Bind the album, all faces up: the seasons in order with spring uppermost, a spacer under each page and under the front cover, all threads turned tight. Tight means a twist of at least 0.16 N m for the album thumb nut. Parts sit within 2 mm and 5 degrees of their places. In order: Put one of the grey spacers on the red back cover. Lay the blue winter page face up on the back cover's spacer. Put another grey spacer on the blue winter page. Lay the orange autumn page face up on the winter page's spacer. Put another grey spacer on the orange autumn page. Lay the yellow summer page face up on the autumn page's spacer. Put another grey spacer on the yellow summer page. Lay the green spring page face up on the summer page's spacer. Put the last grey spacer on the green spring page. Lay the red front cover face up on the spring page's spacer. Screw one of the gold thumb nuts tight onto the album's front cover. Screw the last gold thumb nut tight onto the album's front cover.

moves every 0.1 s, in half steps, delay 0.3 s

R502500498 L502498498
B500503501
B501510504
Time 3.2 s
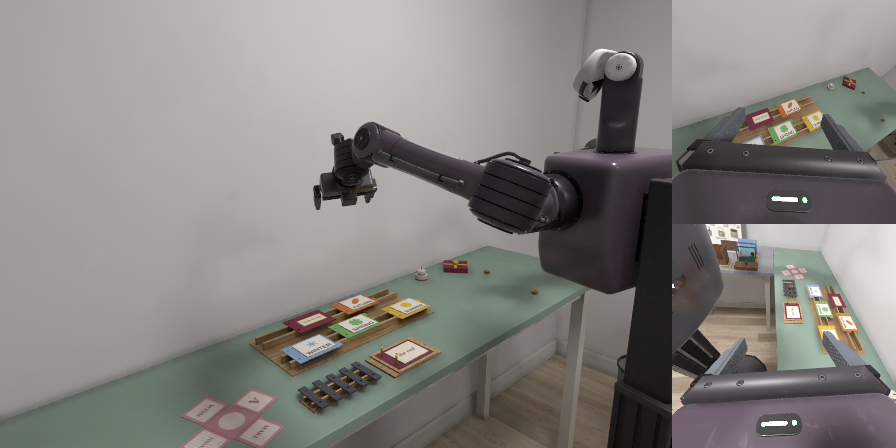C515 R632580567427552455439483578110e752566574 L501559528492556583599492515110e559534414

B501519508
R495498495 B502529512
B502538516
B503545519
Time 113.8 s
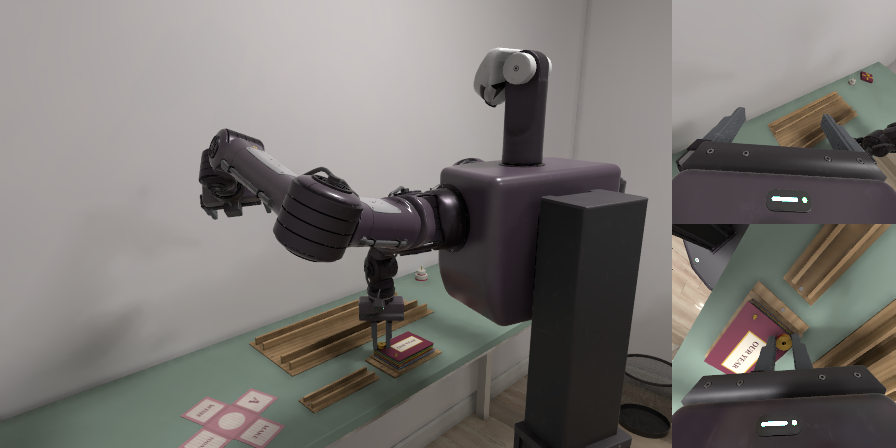C515 R523653523500600500404500528022e585553550 L444559510499556583599492506110e493534391

R502500498500608502500e502526500
R502500498500608502500e502514500
R502498500502608500500e495500495
R502498500500608500500e498500498
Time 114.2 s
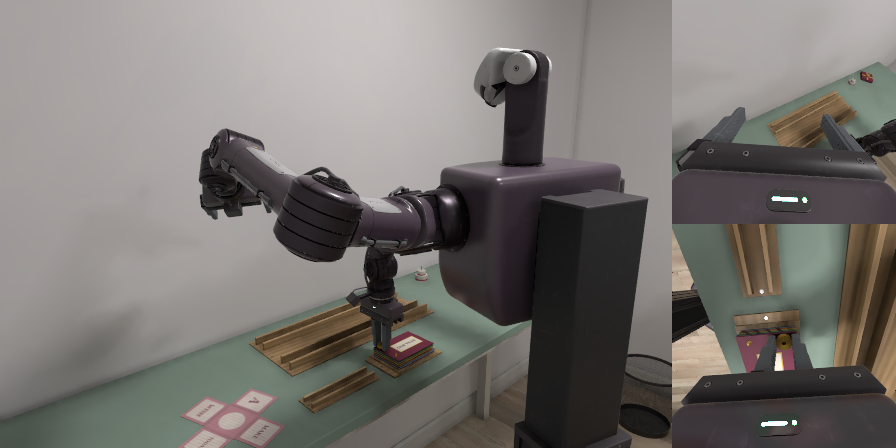C515 R523653523500600500446500584022e587559551 L444559510499556583599492506110e493534391

R502500500500608500500e498498498
R502500500502610500500e493496495
R502500500502610500500e495500495
R502498500502608500500e498498498
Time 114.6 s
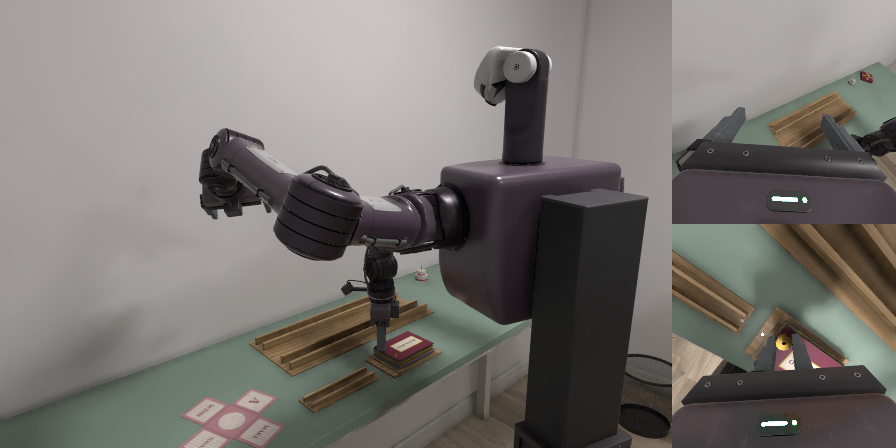C515 R523653523500600500536500593022e587560551 L444559510499556583599492507110e493534391

R504498501502608500500e498504498
R504498501502608500500e498500498
R502500500500608500500e495500495
R502500500500608500500e495500495
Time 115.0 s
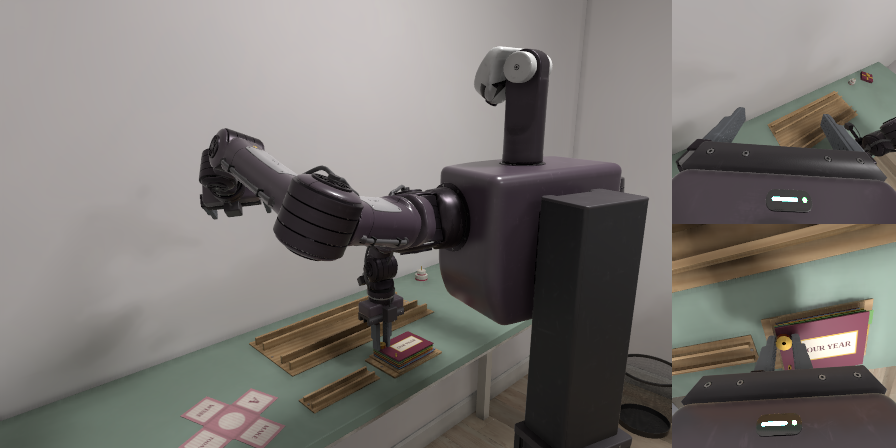C515 R523653523500600500593500536022e587561551 L444559510499556583599492506110e493534391

R502498500502608502500e494496497
R502498500502608502500e500500500
R502498500500608502500e494500497
R502498498500608500500e500502498
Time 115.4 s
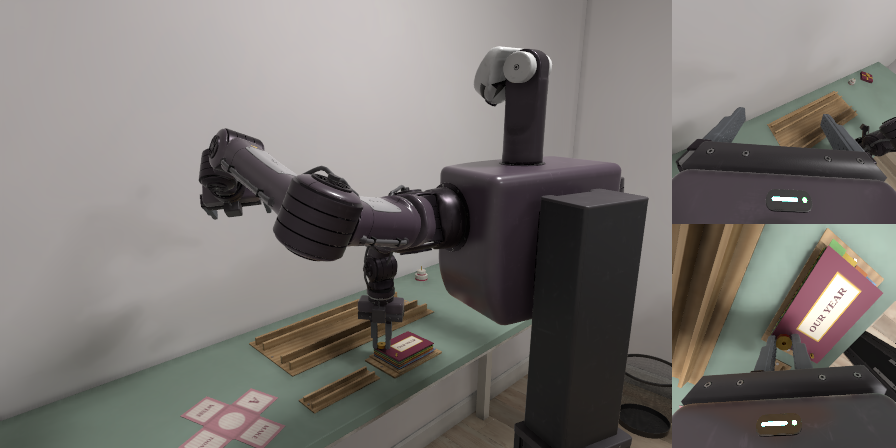C515 R523653523501600500594499465022e587561551 L444559510499556583599492507110e493534391

R502498498500610500500e498502498
R502498498500610500500e498500498
R502500498500608500510e495498495
R502500498502608500500
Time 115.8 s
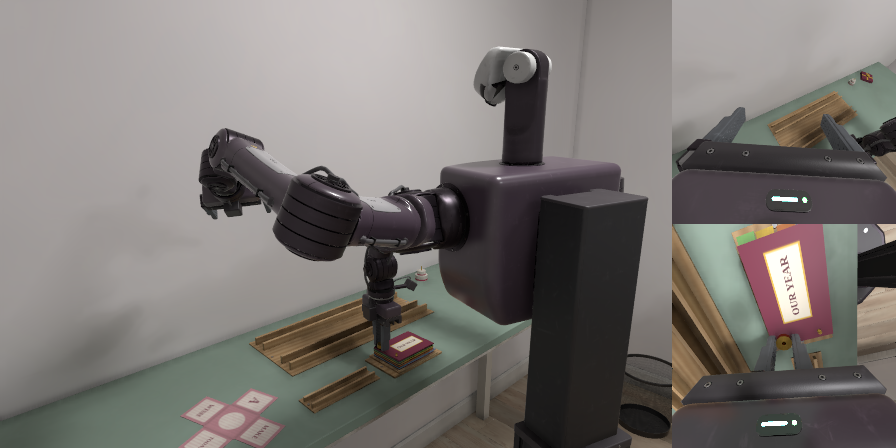C515 R523653523500600500538500408022e587561551 L444559510499556583599492506110e493534391

R502498498502594502500
R504498499500516502500
R504500499500434500500e491480496
R502498498500398498500
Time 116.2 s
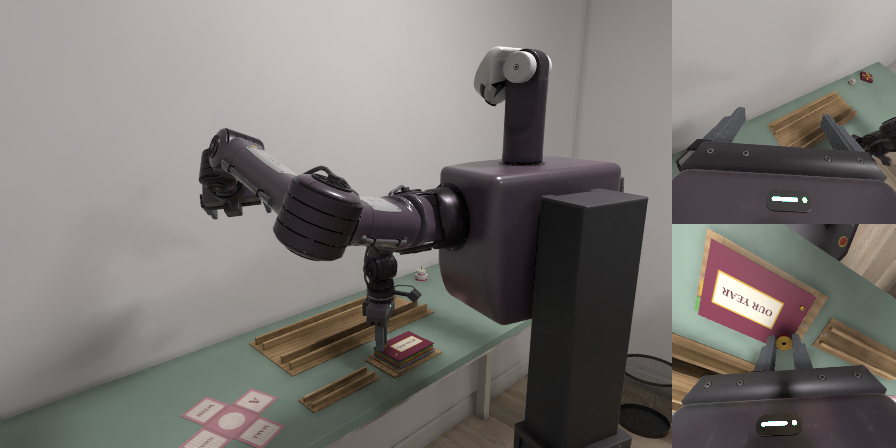C515 R523653523501600501457501410022e587562551 L444559510499556583599492507110e493534391

R502498498500390500500
R502498498500390500500e489462492
R504498499500392500500
R504498499500392500500
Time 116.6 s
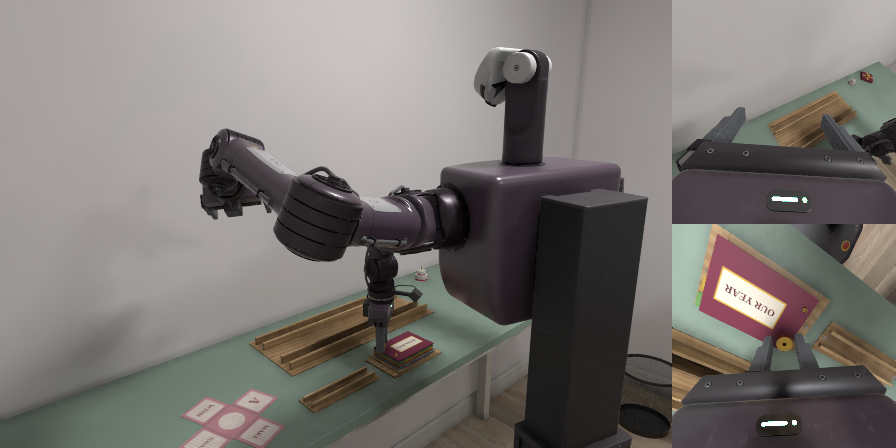C515 R523653523500600501483501401032e587560551 L444559510499556583599492506110e493534391

R502498500500390500500
R502498500500390500500
R502498498500392498500e491486492
R502498498500392500500e495498495
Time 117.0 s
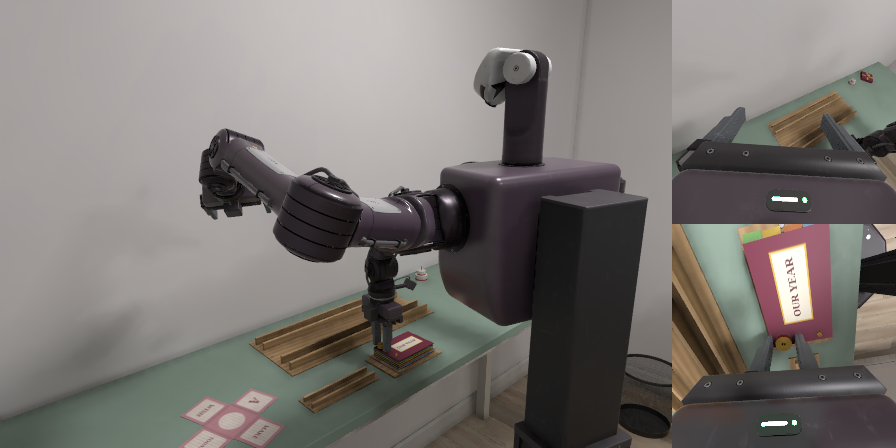C515 R523653523500600500562500421032e585552549 L444559510499556583599492506110e493534391

R502500498500392500500e498498498
R504500501500392500500e498498498
R502498498500390500500e496500497
R502496498500390500500e498506500
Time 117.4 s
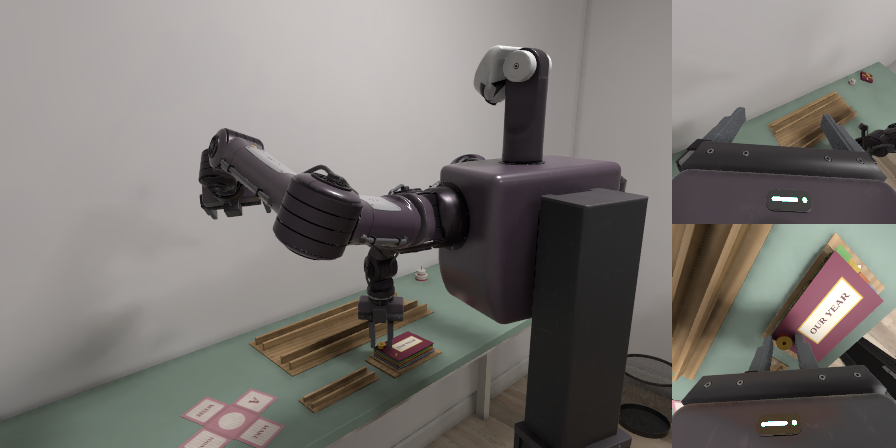C515 R523653523500600500600500504032e584548548 L444559510499556583599492507110e493534391

R504500499500392500500e500506500
R502500498500392500500e498498498
R502498498500392500500e495496495
R502498498500392500500e496502497
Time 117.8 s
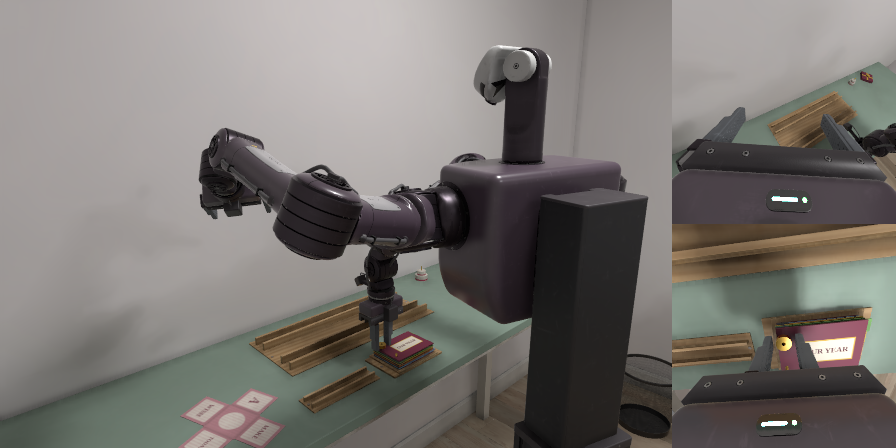C515 R523653523500600500572500570032e584548548 L444559510499556583599492507110e493534391

R502498500500390500500e496502497
R502498498500390500500e498500498
R502498498500392500500e498498498
R504498499500392500500e498498498
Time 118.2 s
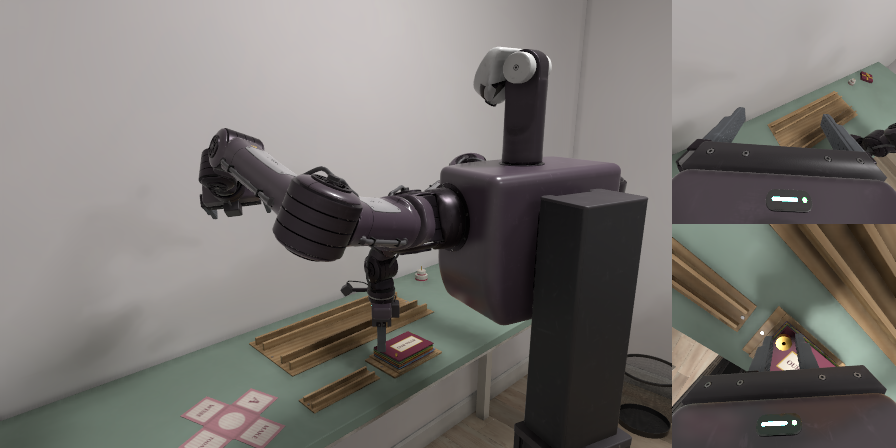C515 R523653523500600500497500600032e584548548 L444559510499556583599492506110e493534391

R502498500500390500500e496500497
R504500499500390500500e495506495
R502498498500392500487e493494493
R502498498500392500500e492492490
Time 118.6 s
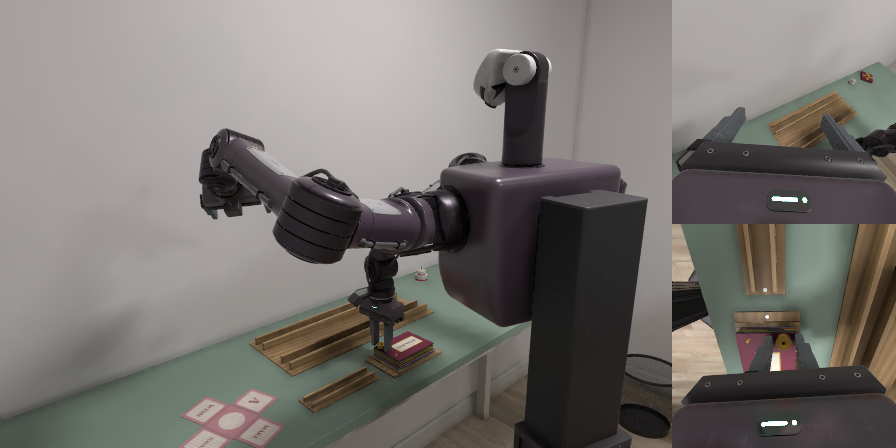C515 R523653523500600500418500557032e584547548 L444559510499556583599492506110e493535391

R502498498500398500500e492492490
R504500499500438500500
R504498501500478500500
hold
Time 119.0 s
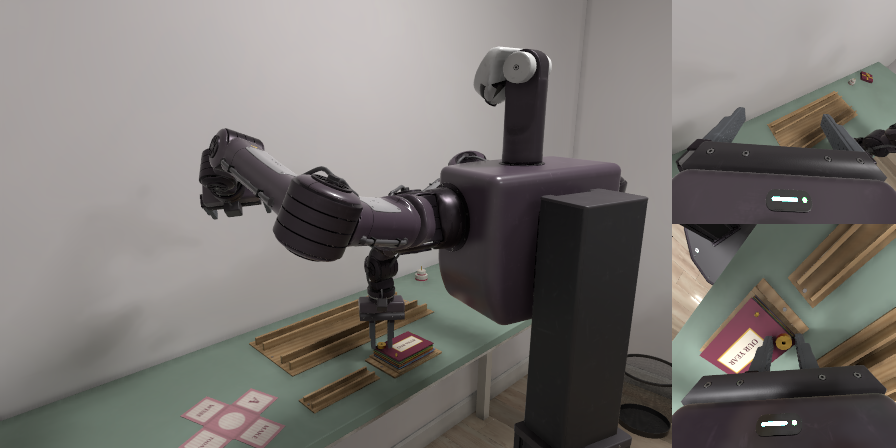C515 R523653523500600500401500488032e583546547 L444559510499556583599492507110e493534391

R502498500500500500496
hold
hold
R502498498502548500500
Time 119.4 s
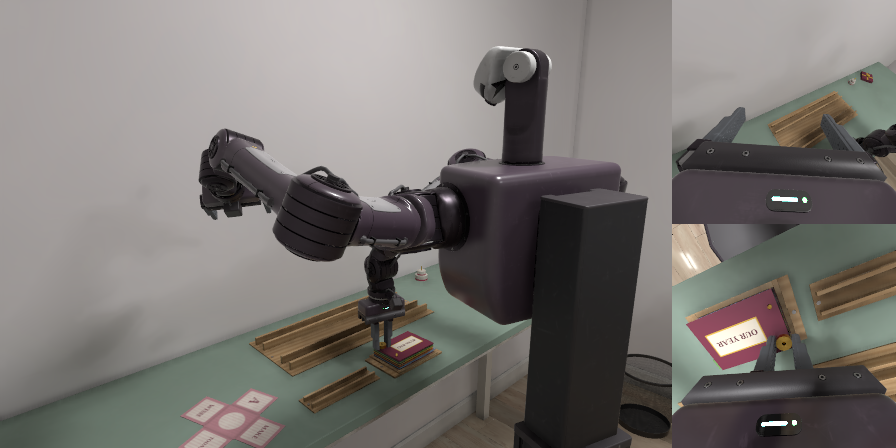C515 R523653523500600500408500460022e583545547 L444559510499556583599492507110e493534391

R502498498502594500500
R502498498500608502500
R502498498500608502500
R502498500500608502500
R502500498500608502500
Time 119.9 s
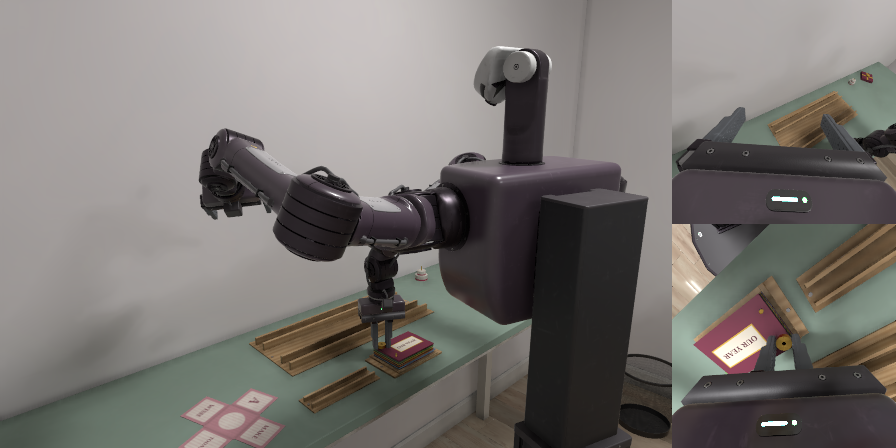C515 R523653523500600501400500494022e583548548 L444559510499556583599492506110e493534391

R502500498500608500500
R502498500500608500500
R502498498500608502500e500518500
R502498498502610502500e502506500
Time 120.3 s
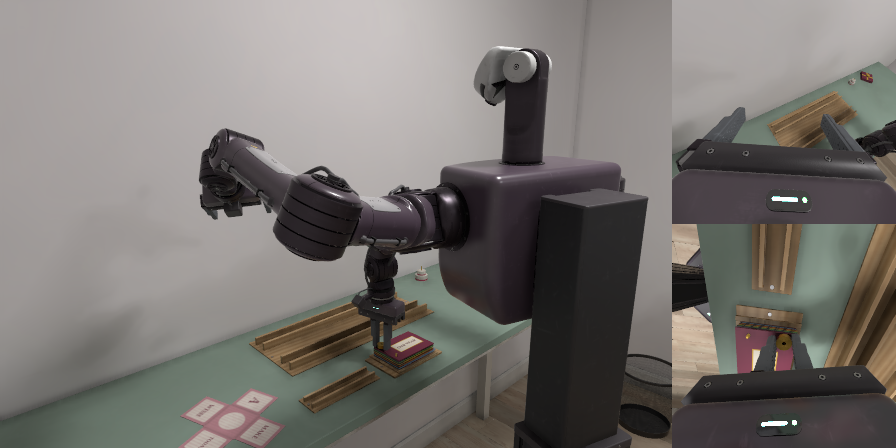C515 R523653523500600500436500577022e586558550 L444559510499556583599492506110e493534391

R502498498500610500500e498500498
R502498498500608500500e493496495
R502498498502608500500e495500495
R502498498502608500500e500504498
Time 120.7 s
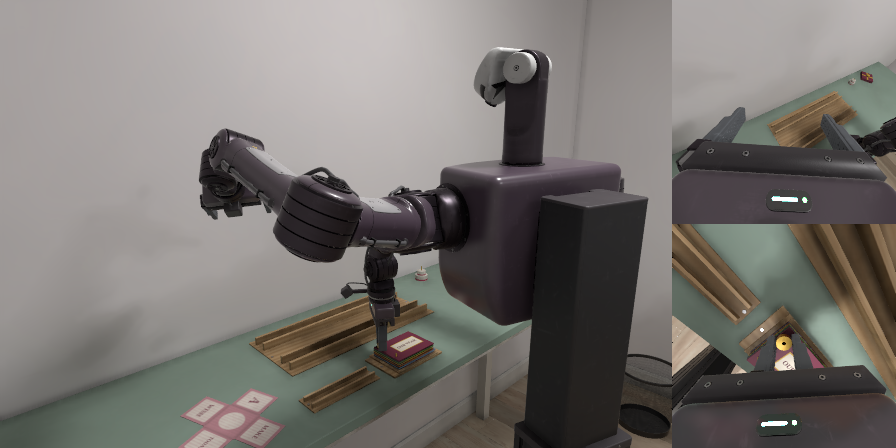C515 R523653523500600500503500600022e587560551 L444559510499556583599492506110e493535391

R504498501500608500500e498506498
R504498499500608500500e498498498
R502498498500610500500e498498498
R502498498502610500500e495500495
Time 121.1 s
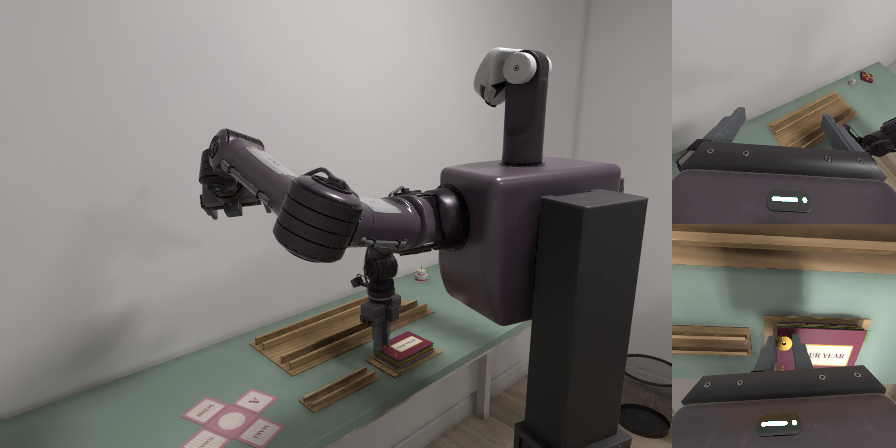C515 R523653523500600500576500565022e587561551 L444559510499556583599492506110e493535391

R502498498502608502500e496496497
R502498498500608502500e494498497
R502500500500610500500e495498495
R502500500500610500500
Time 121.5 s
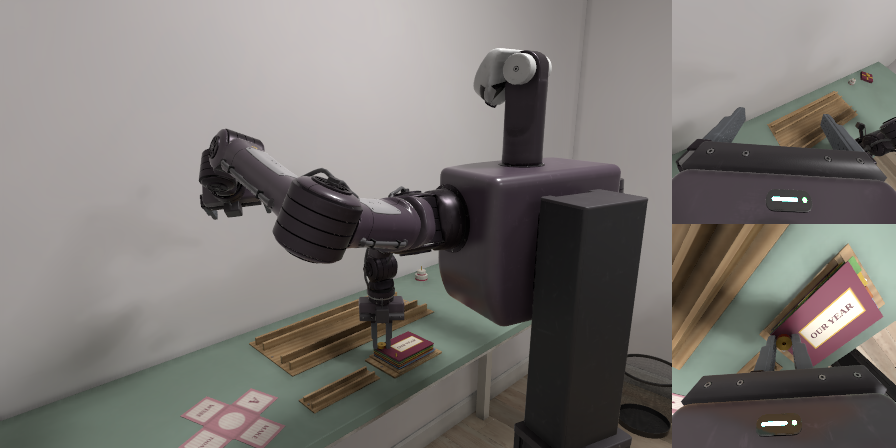C515 R523653523500600501597500477022e587560551 L444559510499556583599492506110e493534391

R502498498500608502500e500504500
R502498498502608502500e494496497
R502498500502610500500e498496498
R502498500500610500510e498502498
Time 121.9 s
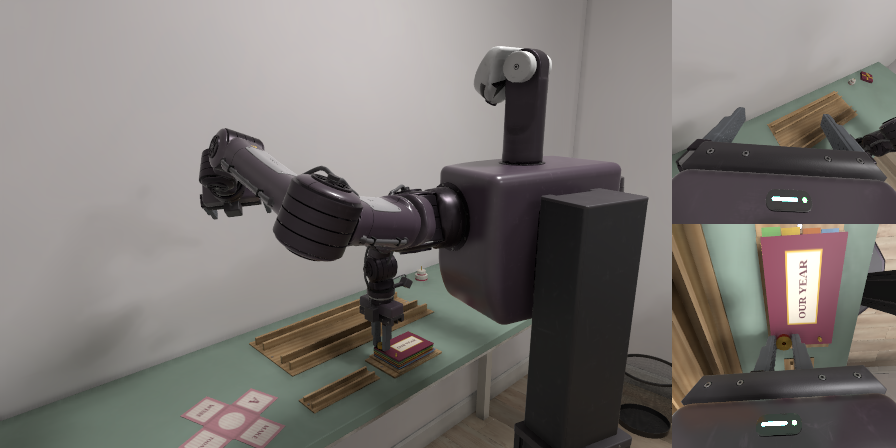C515 R523653523500600500548500412022e587561551 L444559510499556583599492507110e493534391

R502498498500608500500
R502498498502594502500e502520498
R504498501502516500500
R504500501500434500500
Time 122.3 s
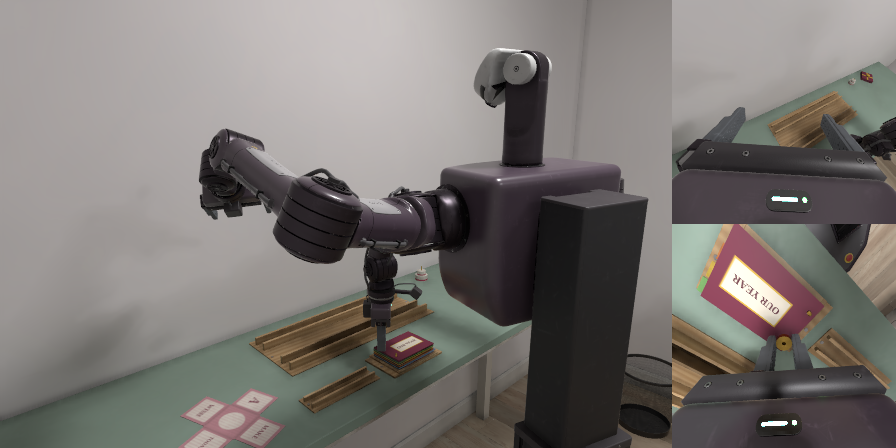C515 R523653523500600500478500403022e587561551 L444559510499556583599492506110e493535391

R502500498500398500500
R502498498500392500500e487464494
R502498498500390500500
R504498499500390500500
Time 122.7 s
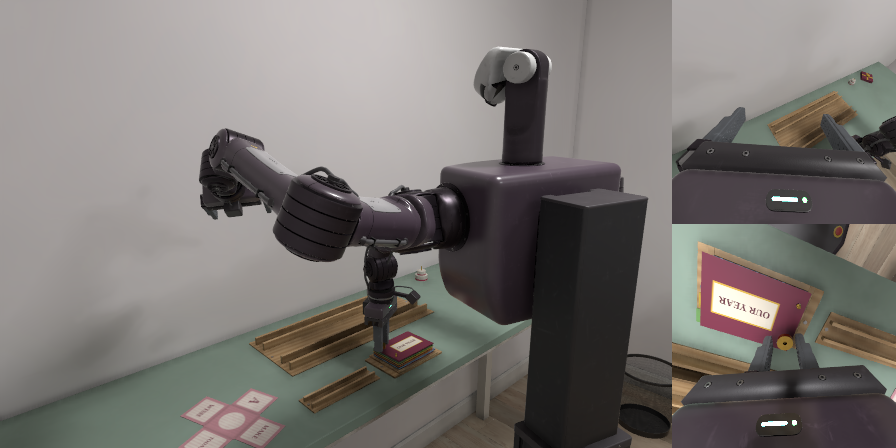C515 R523653523500600501474501403032e587560551 L444559510499556583599492506110e493534391

R504498499500392498500
R502498498500392498500e483462483
R502498498500392500500
R502498498500392500500e492482490
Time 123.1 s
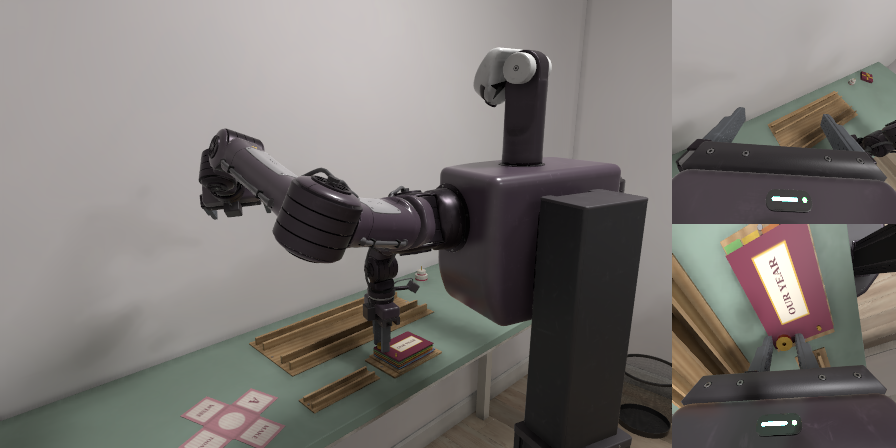C515 R523653523500600501545501411032e586554550 L444559510499556583599492506110e493535391

R504498499500392500500e500500500
R504498501500392500500e502508502
R502498500500390500500e500504500
R502498498500390500500e495498495
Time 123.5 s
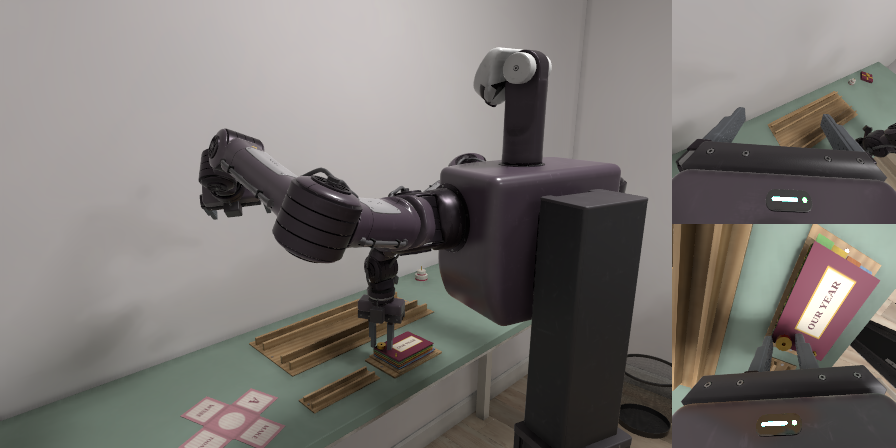C515 R523653523500600501599500483032e584548548 L444559510499556583599492506110e493535391

R502498498500392498500e496500497
R502498498500392500500e498500498
R502500498500390500500e496502497 Le498498502
R502498500500390500500e495502495
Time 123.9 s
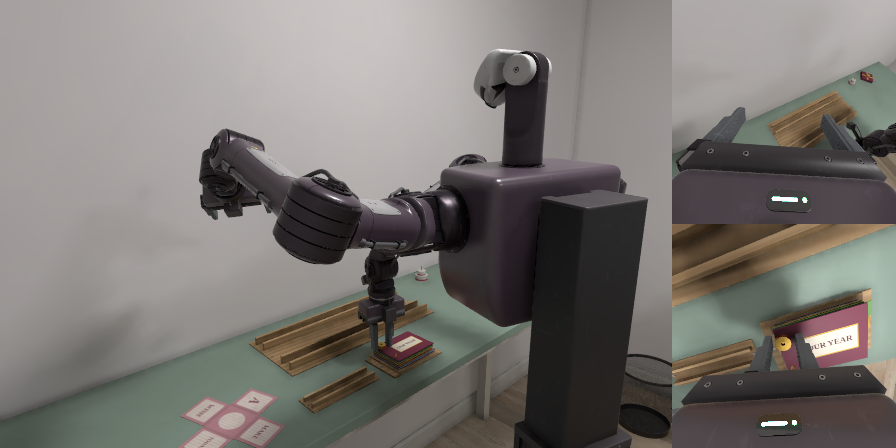C515 R524653523500600501584500554032e584548548 L444559510499556583599492506110e493535391

R502500498500392500500e496504497
R504500499500392500500e498498498
R502498498500392500500e498498498
R502498498500390498500e496504497
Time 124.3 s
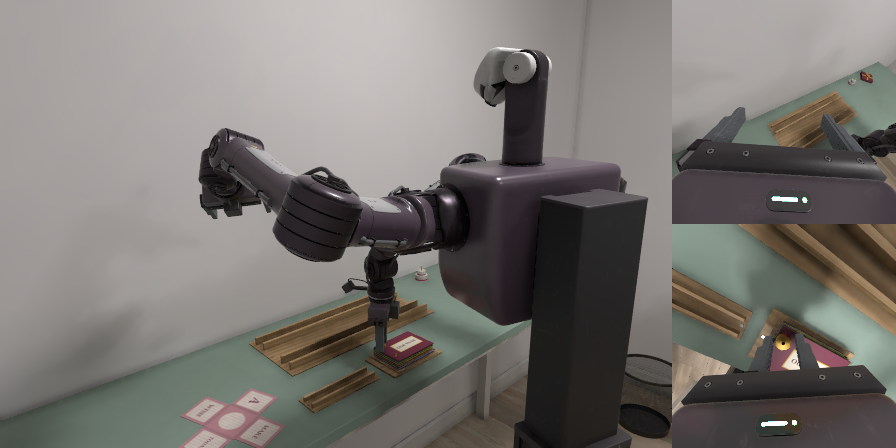C515 R523653523500600501517499599032e583547548 L444559510499556583599492506110e493534391

R502496500500390498500e498502500
R502498498500392500500e496500497
R502500498500392500500e500502500
R504500499500390500487
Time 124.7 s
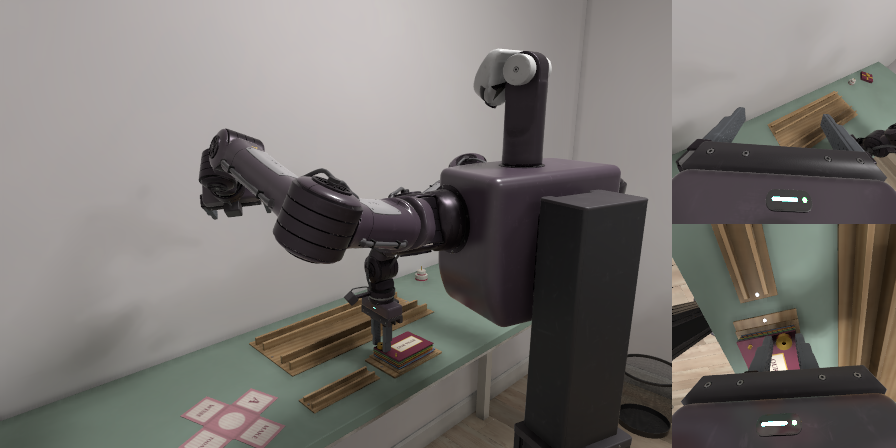C515 R523653523500600501438500579032e583548548 L444559510499556583599492506110e493535391

R504498499500390498500e492488490
R502496500500400500500e493492493
R502500498498438500500
R502498500500478500500
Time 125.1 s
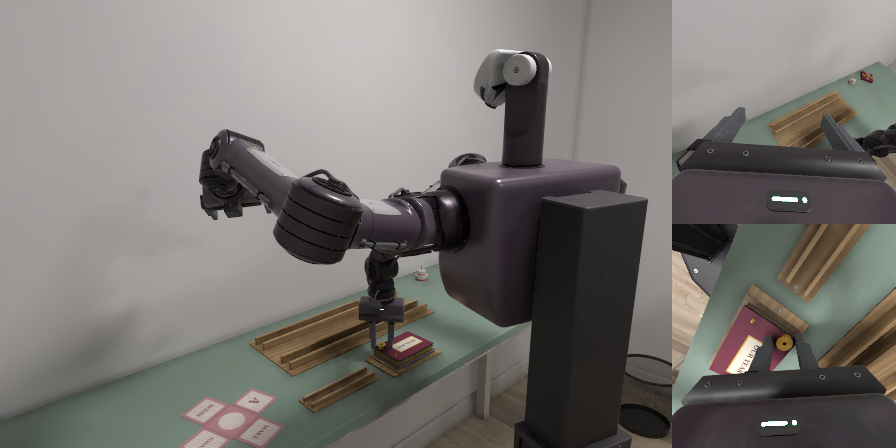C515 R524653523500600501400500507032e583546547 L444559510499556583599492506110e493535391

hold
R502498498
R502498498500500500496
hold
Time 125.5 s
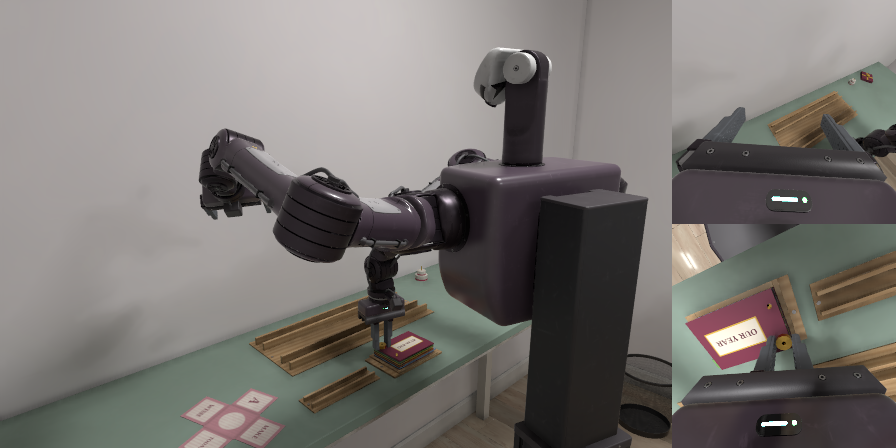C515 R523653523500600500409500459022e583545547 L444559510499556583599492506110e493535391

hold
R504498499500548500500
R504498499500594500500
R502498498500608500500
R502498498502608502500
R502498500502608502500
R502498498500608500500
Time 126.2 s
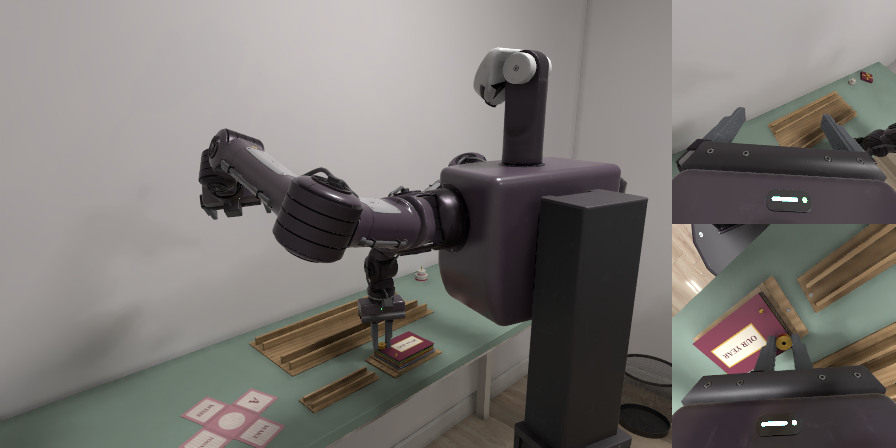C515 R523653523501600500400501504022e584550549 L444559510499556583599492506110e493535391

R502498498500608500500
R502498498500608502500
R502498500502610502500e504520501
R502498500502610500500e497508495
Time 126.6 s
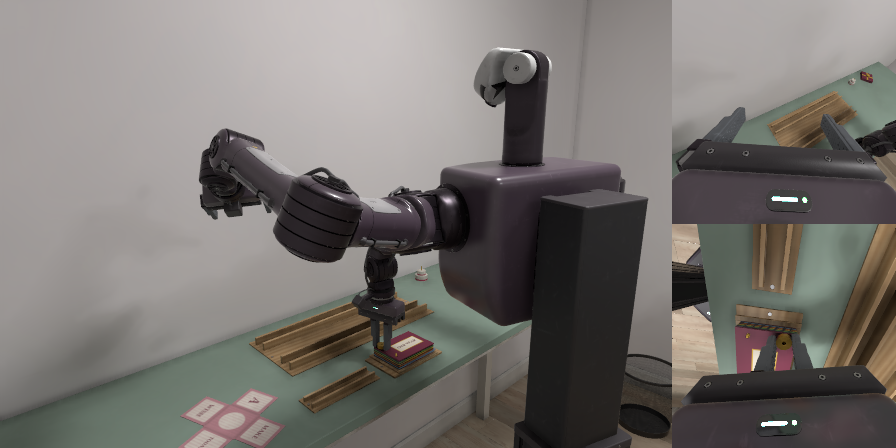C515 R523653523501600500428500569022e586556550 L444559510499556583599492506110e493535391

R502498500500608500500e498500498
R502498500502608502500e494498497
R502498500502608500500e498500498
R502498500500608500500e498496498
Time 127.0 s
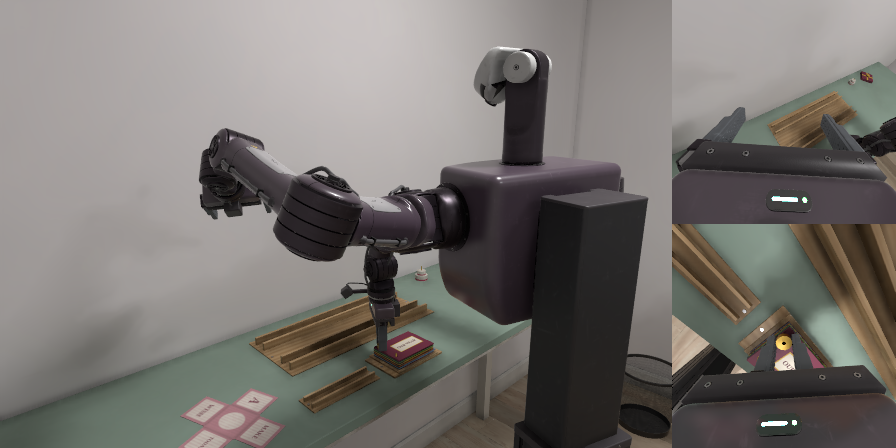C515 R523653523500600500503500600022e587561551 L444559510499556583599492507110e493534391

R502498500500610500500e498498498
R502498500502610500500e495498495
R504498501502608500500e498504498
R504498501502608502500e500502500
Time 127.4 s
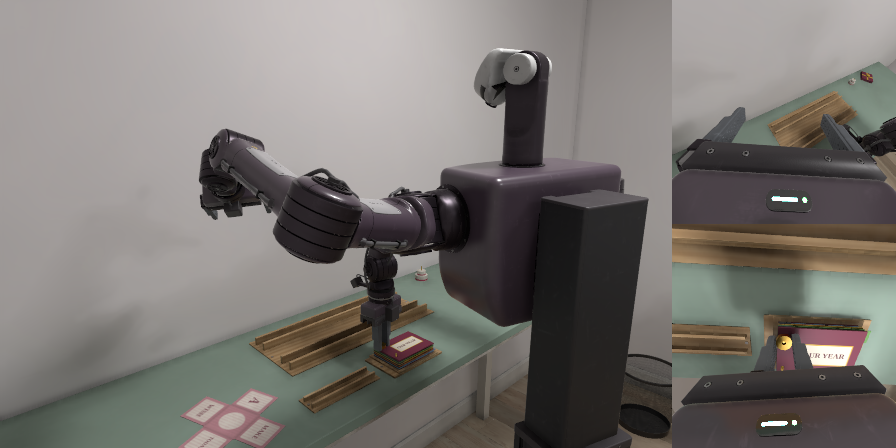C515 R523653523500600500582500557022e587560551 L444559510499556583599492506110e493535391

R502498500500610502500e494500497
R502498498500610500500e495500495
R502498498500608500500e493498495
R502498498500608500500e498500498
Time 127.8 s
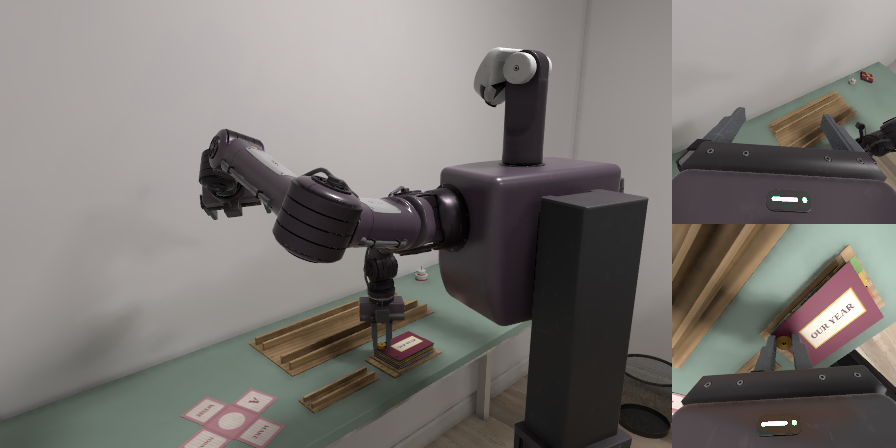C515 R523653523500600500598500478022e587561551 L444559510499556583599492506110e493534391

R502498498500608500500e498500498
R502498498502608500500e495496495
R502498498502610500500e495500495
R502498498500610502510e500504500
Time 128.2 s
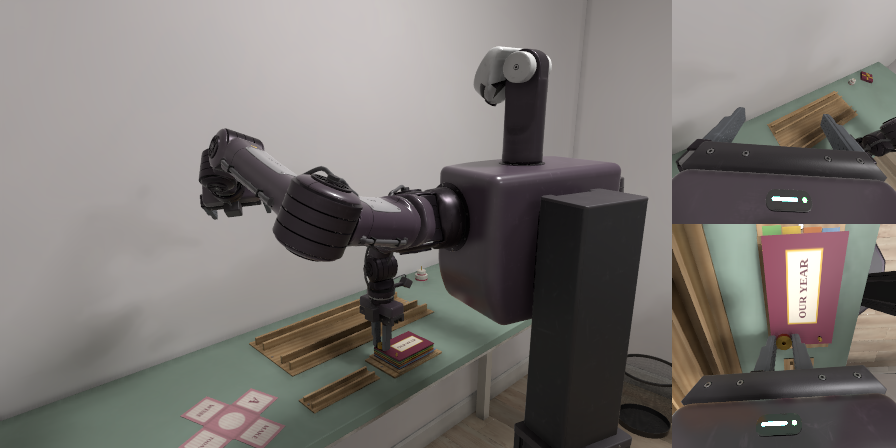C515 R523653523500600500549500413022e587561551 L444559510499556583599492506110e493534391

R502498498500608502500
R502498498500594500500
R504498501500518500500
R504500501500434500500e492478497
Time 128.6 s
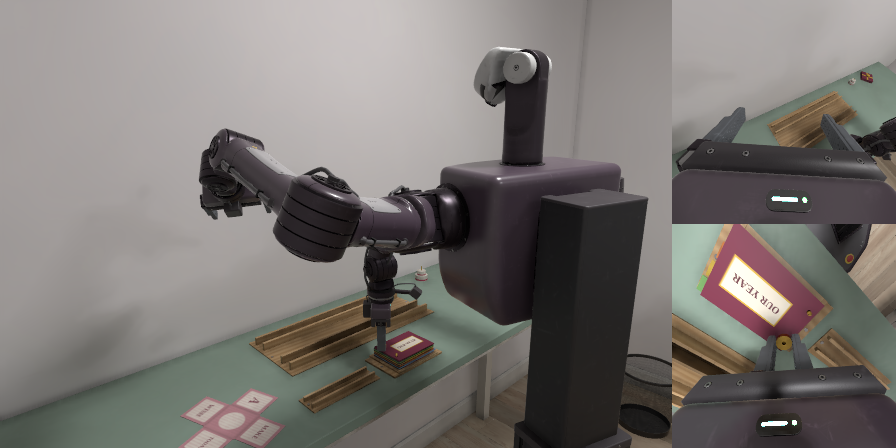C515 R523653523500600500469500405022e587562551 L444559510499556583599492506110e493535391

R504500499500396500500
R502498498500390500500
R502498498500392500500e487464492
R502498498500392500500
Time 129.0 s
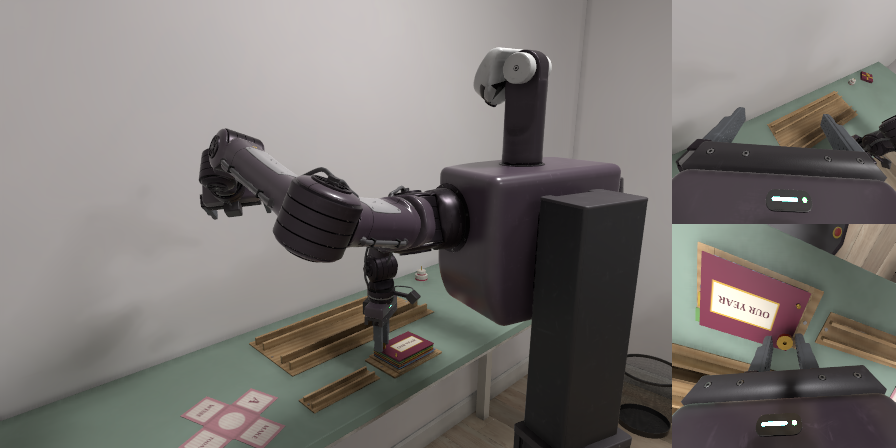C515 R523653523500600500475500403032e587560551 L444559510499556583599492506110e493534391

R502498498500390500500
R502498498500392500500
R504498499500392500500
R504498501500392500500e490480488
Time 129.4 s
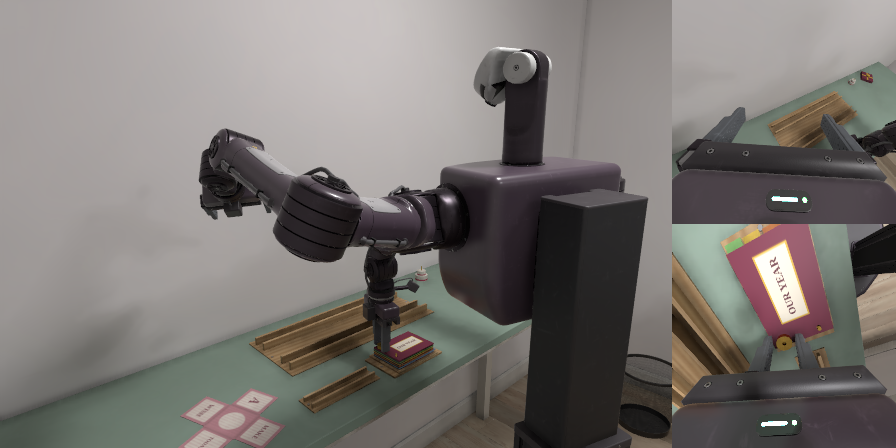C515 R523653523500600500555500416032e585552549 L444559510499556583599492507110e493534391

R502498500500392500500e495494495
R502498498500390500500e498500498
R502498498500390500500e498498498
R502498498500392500500e496500497
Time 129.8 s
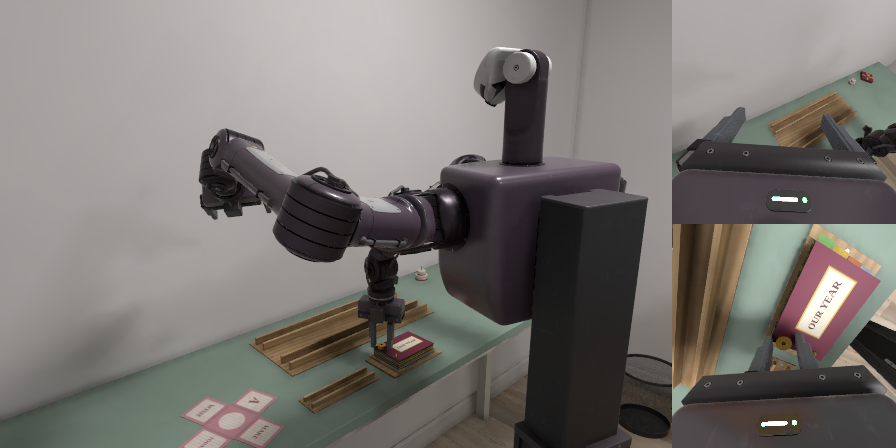C515 R523653523500600500597500474032e584548548 L444559510499556583599492507110e493534391

R502498498500392500500e498504500
R504500499500392500500e500506500
R502498498500390500500e500502500
R502496498500390500500e496498497
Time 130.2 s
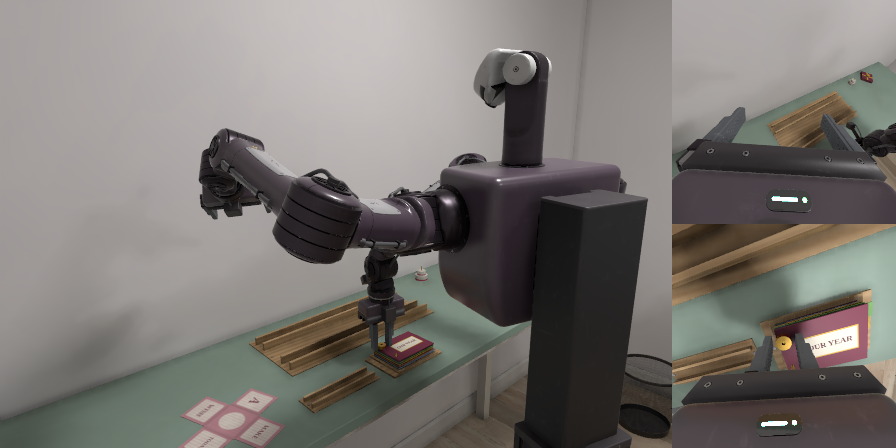C515 R523653523500600500584500554032e584547548 L444559510499556583599492506110e493534391

R502498500500392500500e495494495
R502500498500392500500e493500493
R504500499500390500500e500508500
R502498498500390500500e500506500
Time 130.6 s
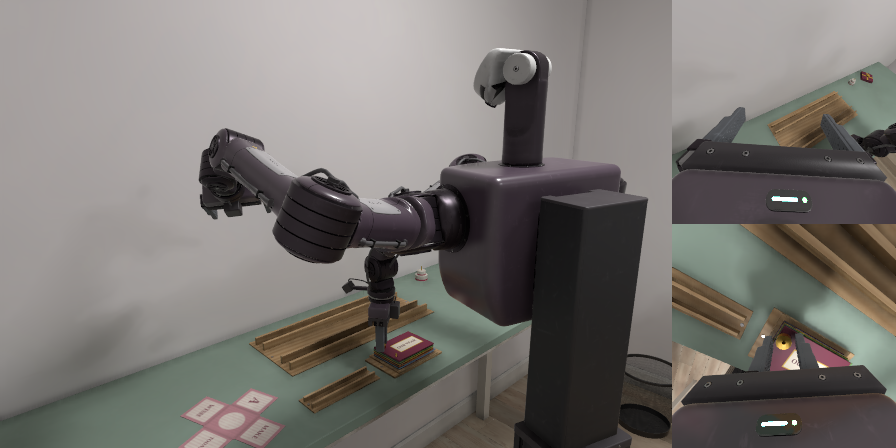C515 R523653523500600500516500599032e584548548 L444559510499556583599492506110e493534391

R502498498500392500500e495496495
R502498500500392500500e493496493
R504500501500392500500e498502498
R504498499500390500487e498500498
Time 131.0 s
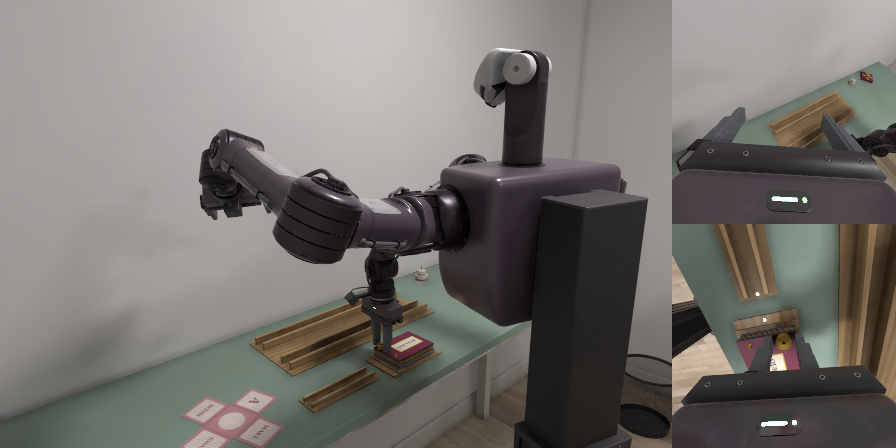C515 R523653523500600500430500571032e584547548 L444559510499556583599492506110e493534391

R502496498500390500500
R502498498500400500500e493490493
R502500498500438500500
R502500500500478500500
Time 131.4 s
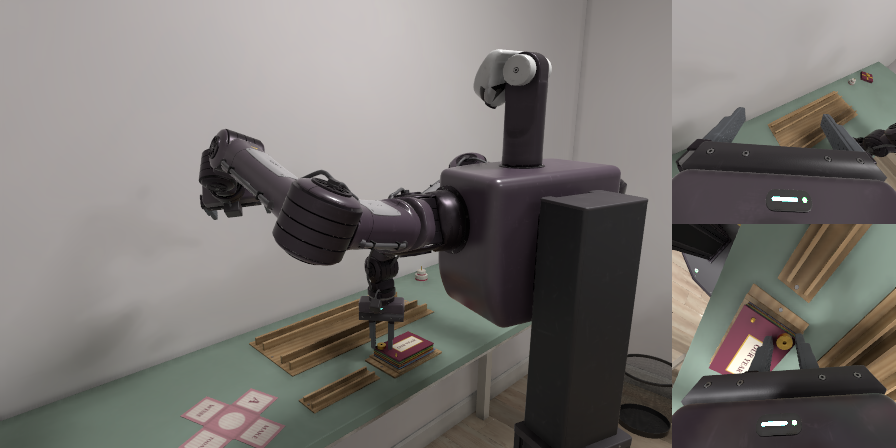C515 R524653523500600500400500506032e584547548 L444559510499556583599492506110e493535391

hold
hold
R502500500502502500496
hold
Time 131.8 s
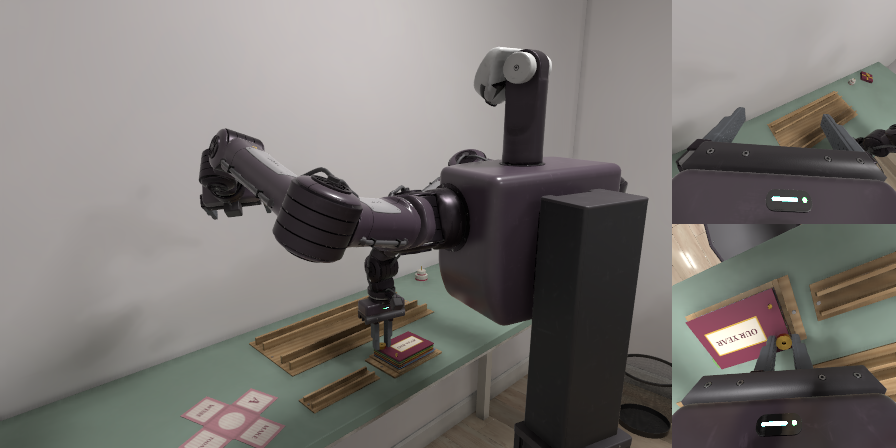C515 R523653523500600500409500458022e583545547 L444559510499556583599492507110e493535391

hold
R502500500500544500504
R502500500500586500500
R502500498500600500500
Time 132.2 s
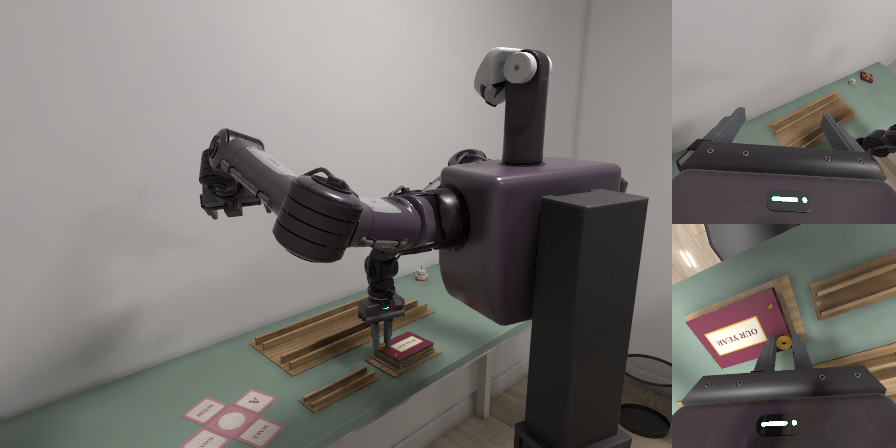C515 R523653523500600501409500459022e583545547 L444559510499556583599492507110e493535391

R502500498500602502500
R502500498500602502500
R502500498500602500500
R502500498500600500500
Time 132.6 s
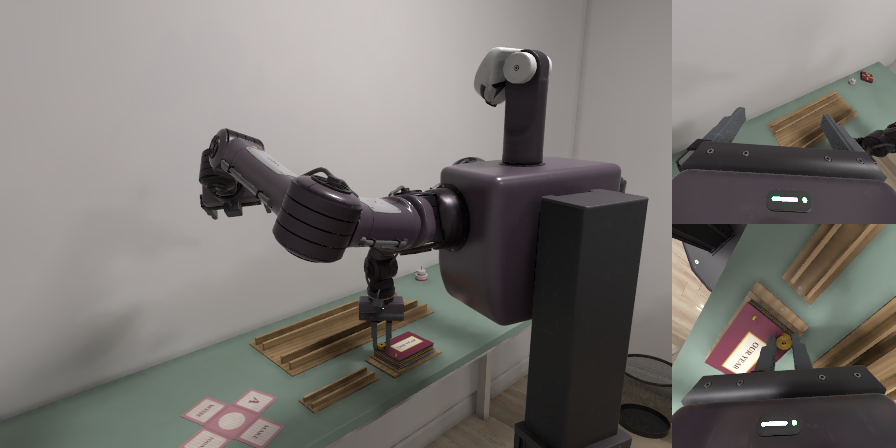C515 R523653523500600500404500529021e585552549 L444559510499556583599492506110e493535391

R502498498500600502500
R502498498500602502500e506522503
R502500500500602502500e502512500
R502498498502602500500e495504495
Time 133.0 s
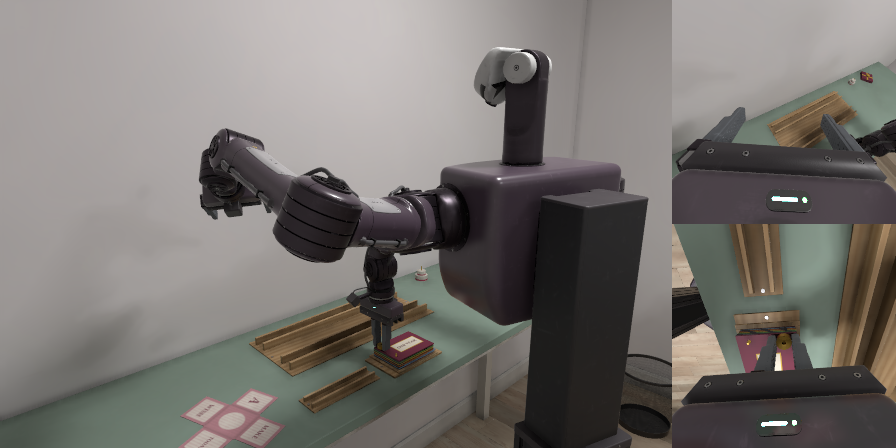C515 R523653523500600500451500587021e587559551 L444559510499556583599492506110e493535391

R502498498502602500500e495502495
R502498500500600500500e498496498
R502498500500600502500
R504498501502602500500e498502498
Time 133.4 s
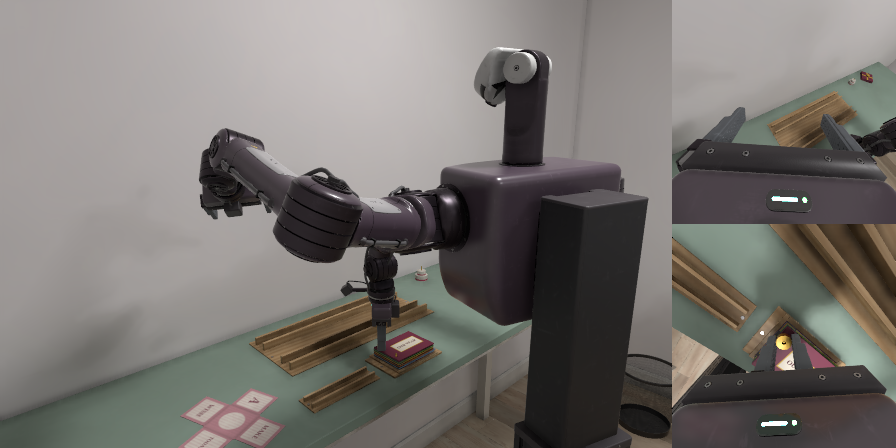C515 R523653523500600500527500596021e587561551 L444559510499556583599492506110e493535391

R502498500502602500500e493496495
R502498498500602500500e496492497
R502498498500602500500e498498498
R502498498502602500500e495502495
